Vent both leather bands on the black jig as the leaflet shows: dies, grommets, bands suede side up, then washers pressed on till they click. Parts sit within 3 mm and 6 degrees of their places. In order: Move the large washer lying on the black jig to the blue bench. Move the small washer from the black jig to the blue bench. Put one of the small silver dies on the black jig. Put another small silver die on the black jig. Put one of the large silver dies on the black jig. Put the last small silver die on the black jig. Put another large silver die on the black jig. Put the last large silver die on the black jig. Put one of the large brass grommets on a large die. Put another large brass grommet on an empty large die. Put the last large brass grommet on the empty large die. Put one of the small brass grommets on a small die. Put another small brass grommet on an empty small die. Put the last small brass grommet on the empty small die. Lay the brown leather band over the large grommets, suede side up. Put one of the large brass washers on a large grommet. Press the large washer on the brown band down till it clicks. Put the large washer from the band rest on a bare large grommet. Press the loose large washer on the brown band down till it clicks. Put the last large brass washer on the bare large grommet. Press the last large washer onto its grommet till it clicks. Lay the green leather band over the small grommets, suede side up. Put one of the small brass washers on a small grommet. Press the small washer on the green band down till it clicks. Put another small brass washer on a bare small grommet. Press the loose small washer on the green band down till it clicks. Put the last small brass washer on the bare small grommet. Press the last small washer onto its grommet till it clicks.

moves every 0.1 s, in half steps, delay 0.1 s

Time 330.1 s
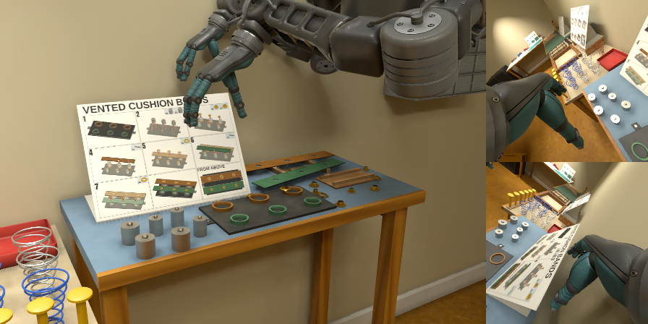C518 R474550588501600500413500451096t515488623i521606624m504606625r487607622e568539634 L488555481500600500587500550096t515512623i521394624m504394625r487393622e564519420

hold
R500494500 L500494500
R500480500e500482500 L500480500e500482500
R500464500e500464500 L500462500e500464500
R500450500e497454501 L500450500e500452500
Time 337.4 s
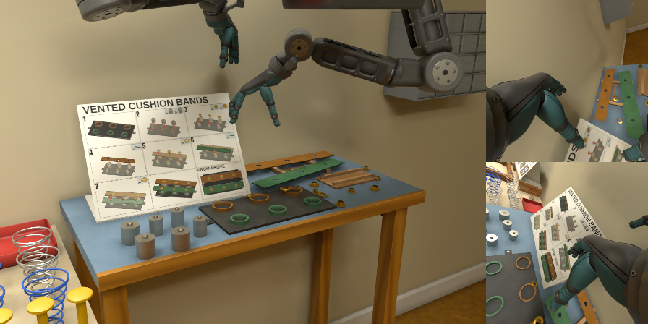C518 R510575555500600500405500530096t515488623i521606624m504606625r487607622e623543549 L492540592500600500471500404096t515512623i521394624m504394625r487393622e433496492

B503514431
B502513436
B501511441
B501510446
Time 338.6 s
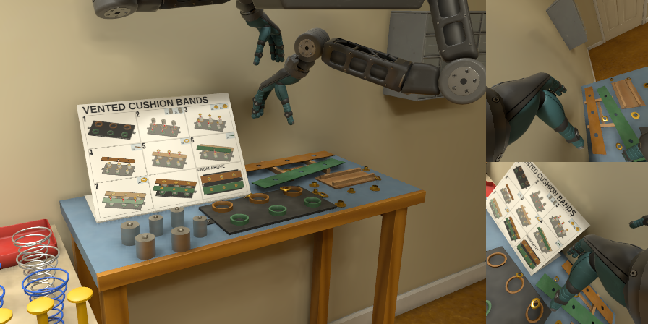C518 R523575564500600500424500565096t515488623i521606624m504606625r487607622e623543513 L521540606500600500436500423096t515512623i521394624m504394625r487393622e427496539

hold
hold
hold
hold
Rm500499500
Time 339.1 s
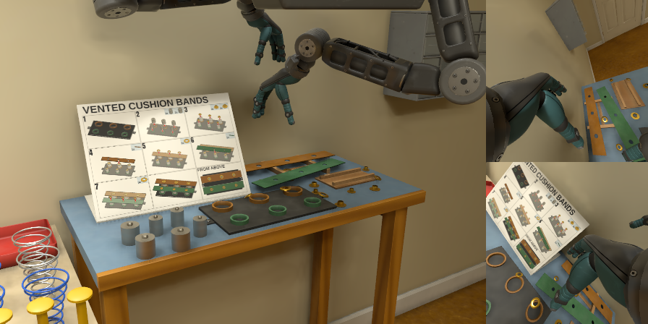C518 R523575564500600500424500565096t515488623i521606624m504606625r487607622e623543512 L521540606500600500436500423096t515512623i521394624m504394625r487393622e427496540

Ri498500500m500488501r500494501
Ri496500500m500457488r500467498
Ri495500500m501443464r502439474
Rm502458455r502446453
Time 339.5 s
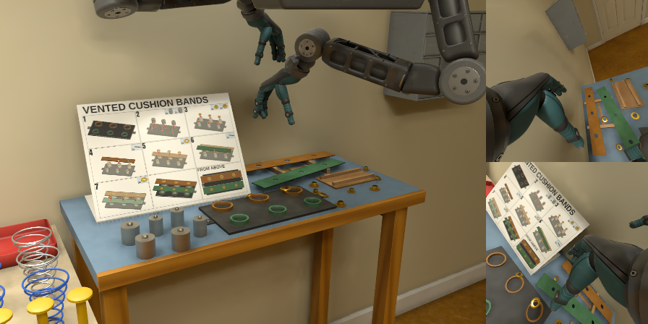C518 R523575564500600500424500565087t515488623i518605624m504574619r487582622e623543512 L521540606500600500436500423096t515512623i521394624m504394625r487393622e427496540

Ri498500500m502482467r504473451
Rr501494474
Rm500498493
Rr500500496
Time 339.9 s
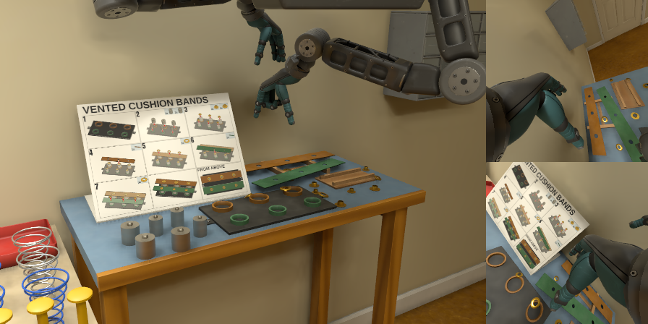C518 R523575564500600500424500565072t515488623i515605624m506544578r490540570e623543512 L521540606500600500436500423096t515512623i521394624m504394625r487393622e427496540

R503508499500504500500t500510501i500490501m500500497
R507526499500510500500t500512501i500489501
R511542496502516501500t500513500i500487499
R511552494502520501500t500510496i500487489e511488476
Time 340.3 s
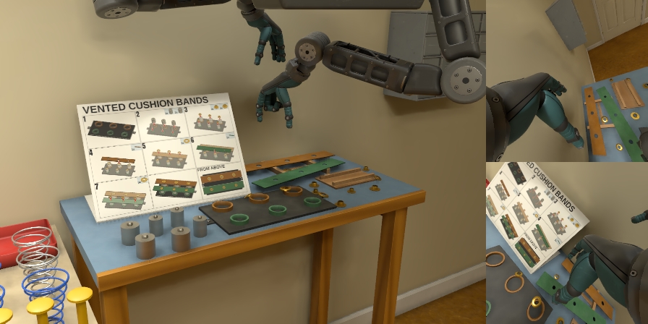C518 R524578564500600500427500569056t515498624i515595625m506543574r490540567e623542510 L521540606500600500436500423096t515512623i521394624m504394625r487393622e427496540

R513554495501522503500t500511490i500485483e515492491
R515556496501522503500t501512484i501489486e515496496
R515554496502522501500t501510486i501497493e506494487
R513554495502522501500t500506492i501497498e498494484
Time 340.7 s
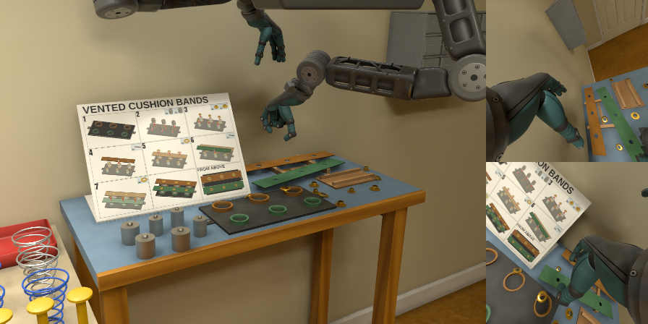C518 R527590563499600501439499579031t516514611i516577608m506543574r490540566e626541507 L521540606500600500436500423096t515512623i521394624m504394625r487393622e427496540

R513554495502522501500i500497499e501496494
R515556496500522500500t500502500i500499500e500500500
R512554497499522502500t500507499i500495499m500500498r500500498e498500499
R512554497501522503500t500502500i500498500m500500499r500500499e496502505
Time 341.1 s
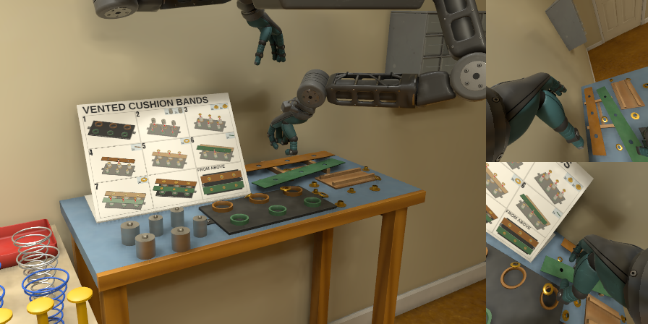C518 R530602562499600502454498589024t516520607i516574607m506543574r490540566e626540506 L521540606500600500436500423096t515512623i521394624m504394625r487393622e427496540

R513556495502522501500t500505499i501494499m500500498r500500498e496504505
R515556496502522501500t500498500i499502501m500500501r500500501e492504503
R512552497502520501500e491506509
R512544499502518501500i499503501e492506512
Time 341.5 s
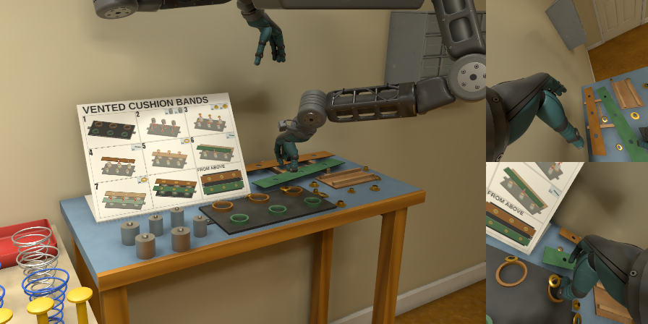C518 R533613561499600503467497594021t516522606i517572607m506543573r490540565e625540506 L521540605500600500436500423096t515512623i521394624m504394625r487393622e427496540

R509534500500514500500i500501500e492506507
R505518498500508500500
hold
hold
